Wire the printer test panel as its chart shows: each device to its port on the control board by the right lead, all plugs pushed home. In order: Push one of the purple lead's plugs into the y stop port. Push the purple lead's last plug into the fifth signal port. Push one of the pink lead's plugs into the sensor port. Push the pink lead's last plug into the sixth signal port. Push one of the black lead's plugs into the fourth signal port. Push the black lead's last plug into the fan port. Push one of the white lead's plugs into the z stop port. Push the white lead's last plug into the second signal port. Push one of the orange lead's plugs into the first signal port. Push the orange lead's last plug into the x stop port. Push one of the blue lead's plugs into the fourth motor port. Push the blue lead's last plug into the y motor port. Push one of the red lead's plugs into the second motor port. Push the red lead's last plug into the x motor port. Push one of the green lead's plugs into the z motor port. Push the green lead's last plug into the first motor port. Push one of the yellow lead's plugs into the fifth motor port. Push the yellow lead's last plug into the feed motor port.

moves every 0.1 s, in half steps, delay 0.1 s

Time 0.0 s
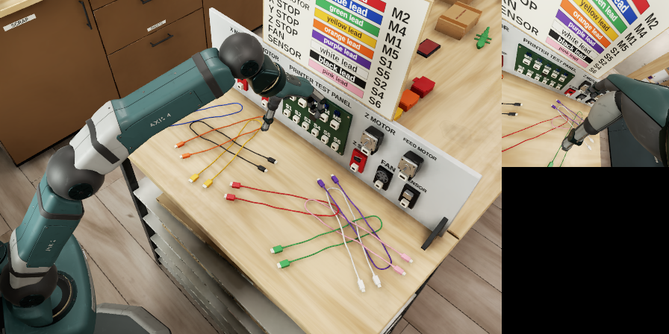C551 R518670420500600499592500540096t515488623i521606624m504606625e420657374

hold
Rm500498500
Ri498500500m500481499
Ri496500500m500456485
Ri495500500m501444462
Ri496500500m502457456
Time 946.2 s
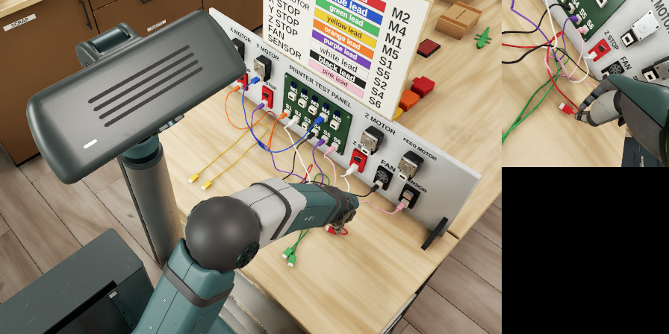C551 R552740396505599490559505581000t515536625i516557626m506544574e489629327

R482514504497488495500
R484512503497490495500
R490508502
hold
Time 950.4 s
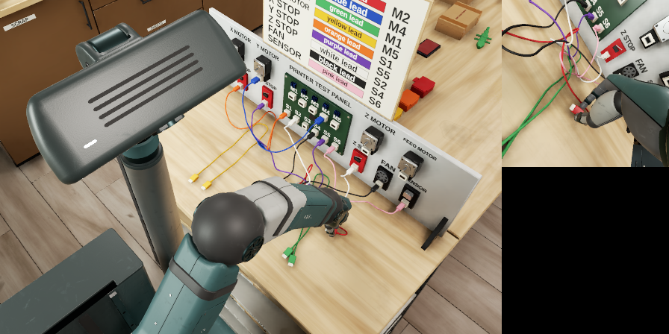C551 R549746397506599486553509585004t515534625i516561625m506544574e490632330

Rt500499499i500501500
R502496500500498498500t501498499
R504494499499496496500
R501496496503498495500t500498500i500501500
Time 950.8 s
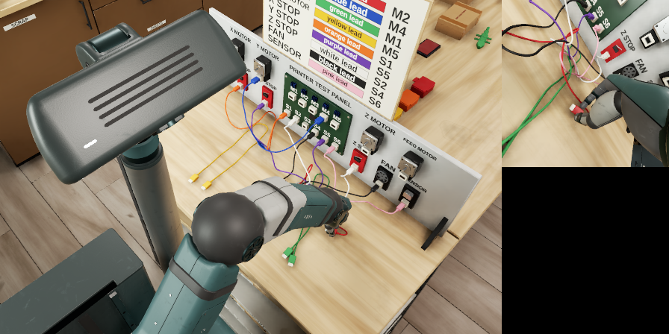C551 R549746398506599486552509585005t515533624i516561625m506544574e490632330

R497500495505500495500
R494502493508500492500
R495504495508500490500
R497506497507500492500
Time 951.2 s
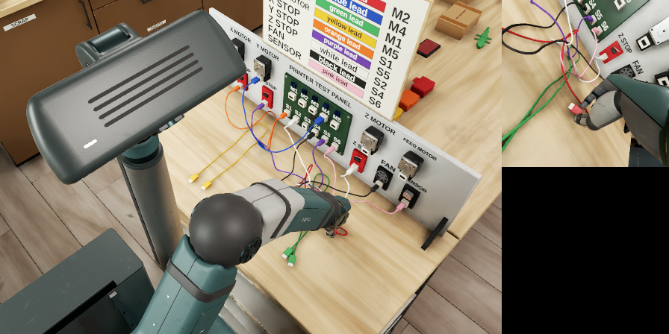C551 R549746397510599489552504585007t515531624i516562625m506544574e489631329

R500508498505500495500
hold
R500504500
hold
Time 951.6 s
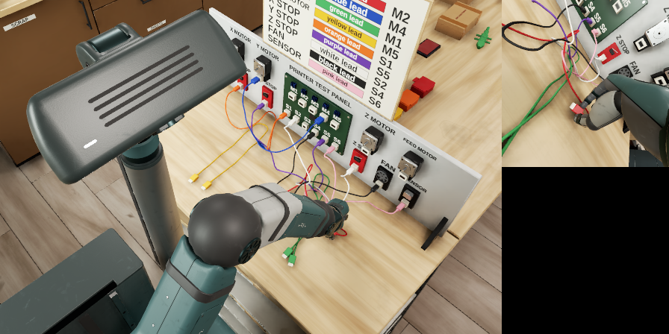C551 R549747396514599493552498586007t515531624i516562625m506544574e489631329

Rt500504500i500496500
hold
Rt500499500i500499500
Rt501503499i501497499m500500499
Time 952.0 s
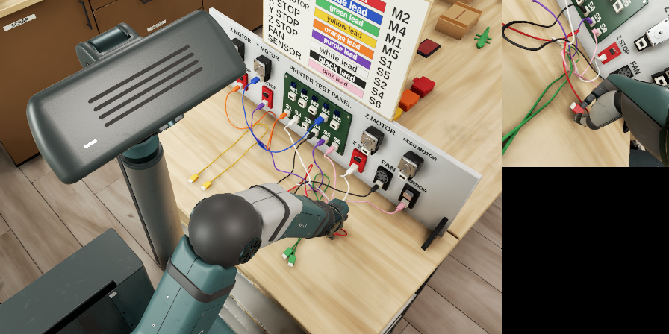C551 R549747397514599493552498586005t515532624i515561626m506544574e489631329

Rt501504498i501496498m500500497
Rt501506499i501495499
Rm500500497
Rt500505499i500496499m500500497
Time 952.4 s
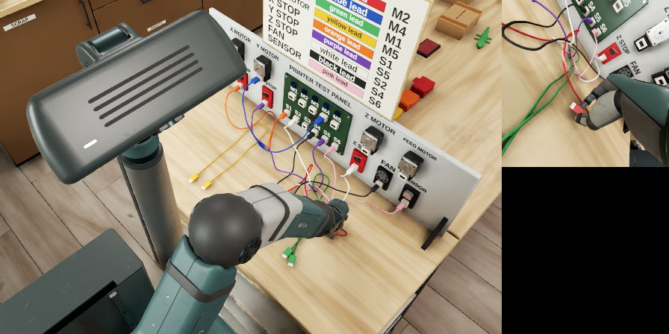C551 R549747396514599493552498586005t515532624i516560625m506544572e489631329

Rm500500497
Rm500500497
hold
hold
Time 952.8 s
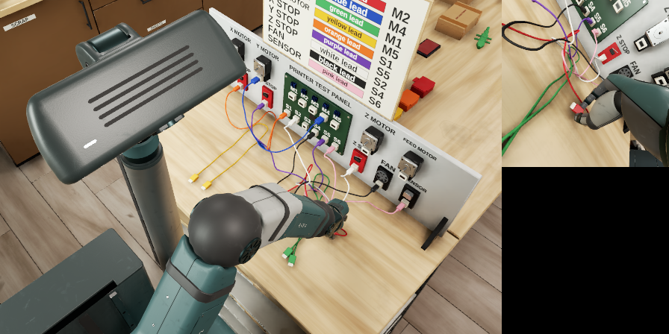C551 R549747397514599493552498586004t515533624i516560625m507544568e489631329

R500504500498500502500t500504499m500500499
R500506500497500503500
R500508500497500503500
R500508500497500503500t501503499i501496499
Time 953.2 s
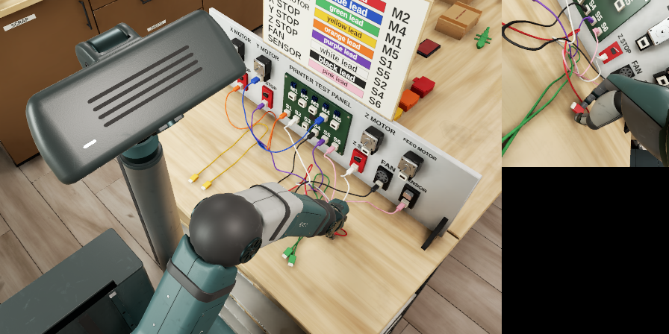C551 R549748397513599492552500586005t515533624i515561625m507544567e489631329

R500508498497500503500
R500508498m500500501
hold
hold
hold
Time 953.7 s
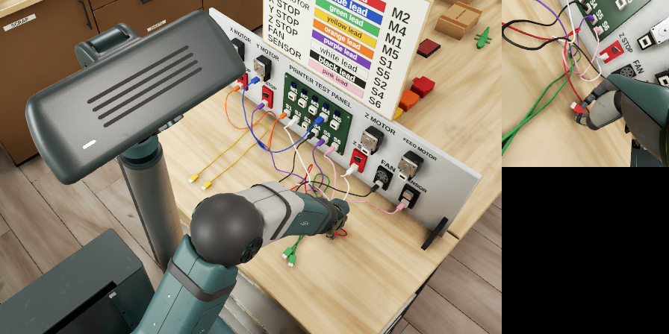C551 R549748397512599491552502586005t515533624i516560625m507544568e490632330

R498506498500500500500t501507499i501493498
R497502497502500498500t501511497i501489496m500500498
R498502498502500498500m500500497
hold
Rm500500497
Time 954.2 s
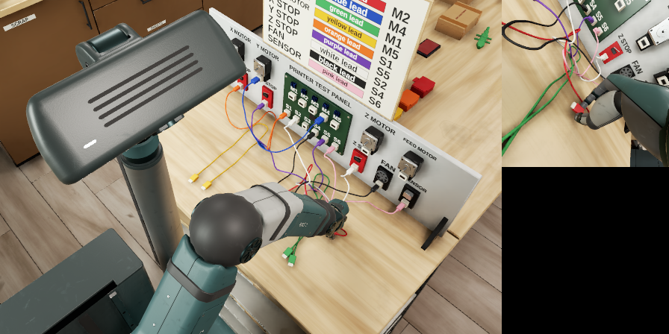C551 R549748397513599492552500586004t515534624i516560625m507544566e490631329

R500502498500500500500m500501498
hold
hold
R500504498503510505500
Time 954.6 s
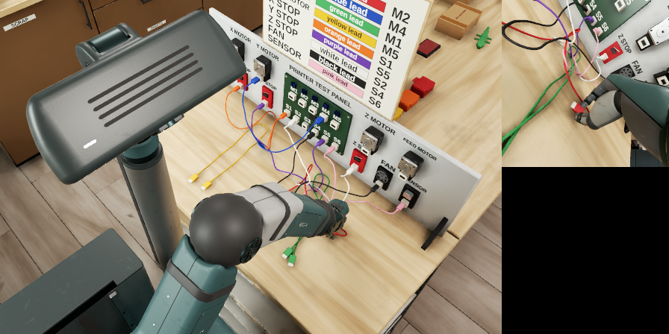C551 R549748396513599492552500586004t515534624i516560625m507545564e490631329

R500504498509520512500t501507499i501492498m500500499
R500504498514530517500t501505499i501493498
R500506498516534519500t502504499i501494498
R499506496518536519500i501494499m500500501
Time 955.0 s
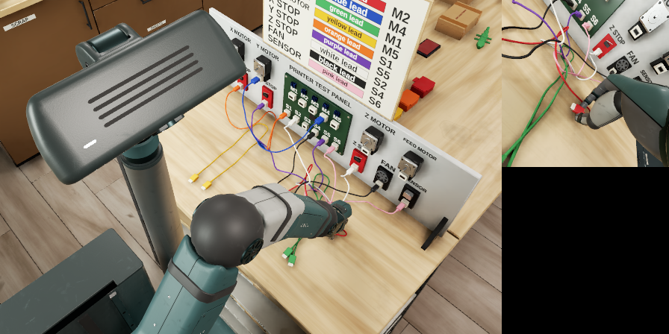C551 R549748397503600498564499576005t513534624i515561625m507545563e490631329

R499506496518538519500t503504499i501495499m500499502
R499506496520538518500t503503499m500499503
R497506495522538516500t501504499
R497506495524536515500m500500502
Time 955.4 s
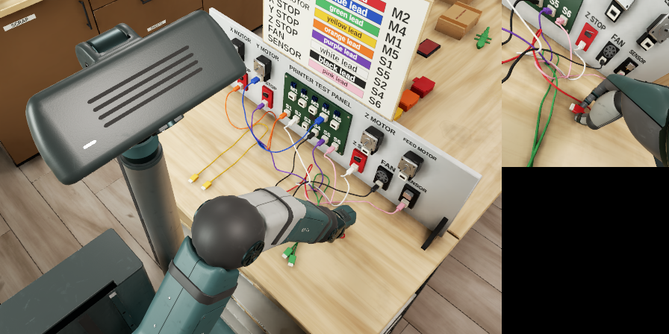C551 R549748397493599511580499560005t515533624i516561625m507544564e490631328

R497506495526536515500
R495508495527534512500i500495499m500500502
R495508495529534512500
R493508495531532510500
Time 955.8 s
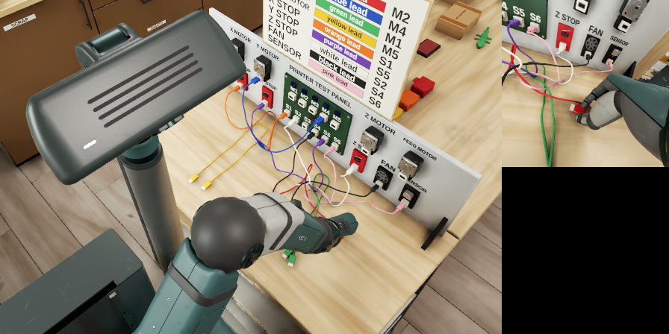C551 R548748396488593534594499535004t514534623i516562626m507544567e490631327

R493510495533530509500
R493510495534528507500t501503500
R493512495536526506500
R491512496538524504500
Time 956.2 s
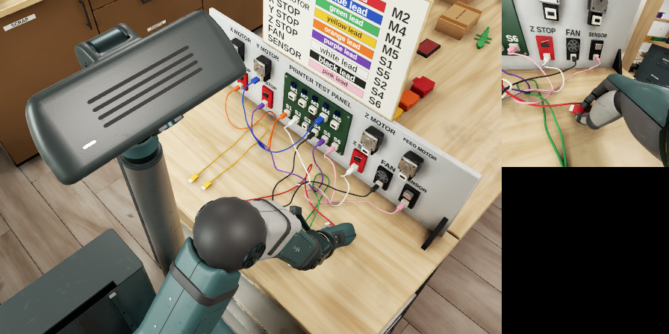C551 R547748397493582557599499514004t515534624i515561626m507544567e491631328

R491512496538520504500
R491514498539518502500
R491514498541516501500
R492514500541514499500
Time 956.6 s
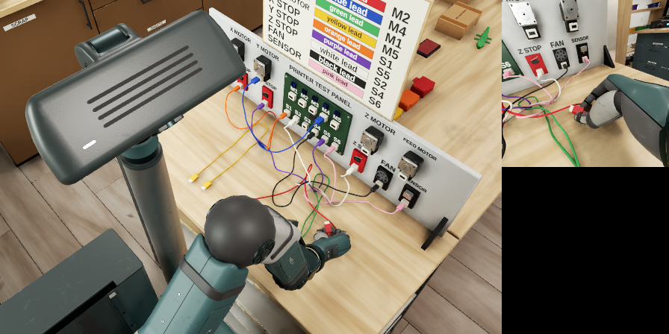C551 R546748396501562578600499499004t516534624i515561626m507544567e494635331

R492514500539510500500
R492512500531506499500
R494510501518504500500
R496508501508502500500
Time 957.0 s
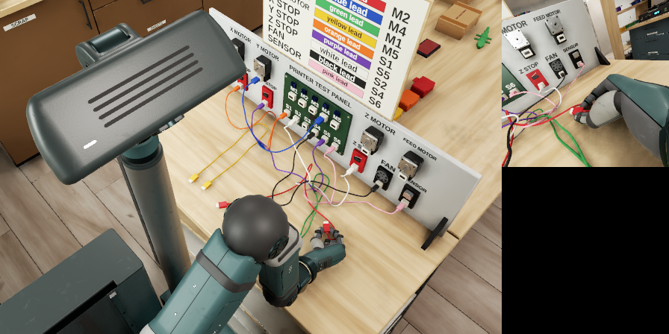C551 R545749397508541591600499492004t516534624i515561626m507544567e499644337

hold
hold
Rt500506499i501492498m500500501
R498504502t500512497i502487496
R497492503t501518493i503480492m500500499
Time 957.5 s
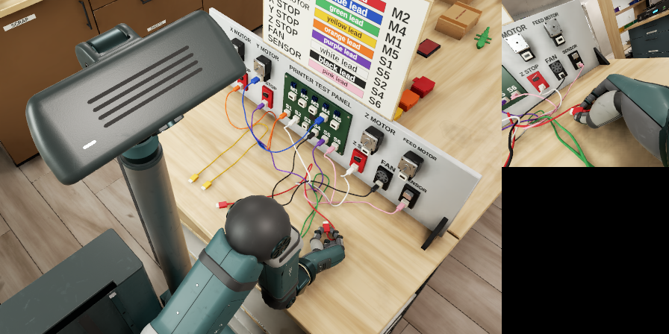C551 R545749397508539592600500491004t516534624i516561626m507544567e500645338

R497476503t501520493i504478492m500500497
R497460503500498500500t501517494i503482493
R493452506i503482493m500500497
R489448515500496500500i501481493m500501498
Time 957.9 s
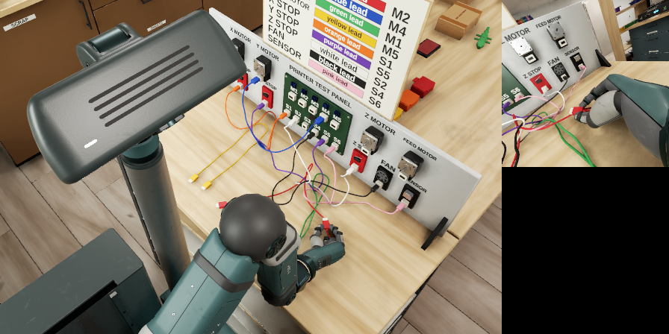C551 R544745397507539592600500492002t516535624i518560626m507544566e498641336

R486446519500494500500t502518494m500501498
R486452519
R489464515500496500500t502519493i503480492
R493482508
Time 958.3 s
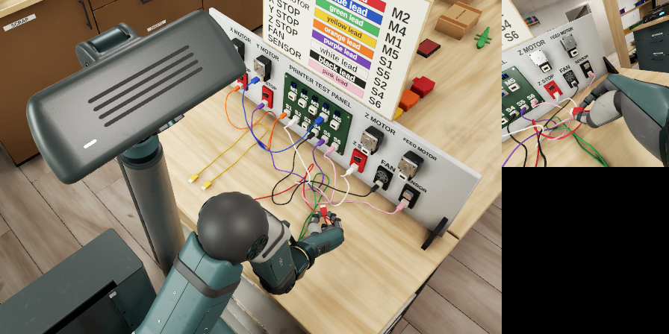C551 R541734400505539592600500495003t515535624i516560626m507545563e491633331

hold
Rt502520493i502479492
hold
hold
